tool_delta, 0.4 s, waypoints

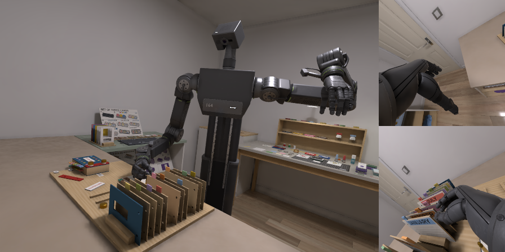R -125 287 725, 74 17 -65, -66 0 -75, 8, tips 12 29 104, 20 50 106, 6 50 105, -8 34 55, -18 33 50. L 429 -19 610, 0 100 0, 29 0 96, 81, tips 13 10 103, 18 -89 104, 3 -90 105, -11 -90 102, -24 -88 86. Base. Camera 400, 1 12 99, 99 -10 0

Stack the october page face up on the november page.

R500499520500500500492t500504500i500494500m500495500r500500500l501500499 L500500500 B500500500
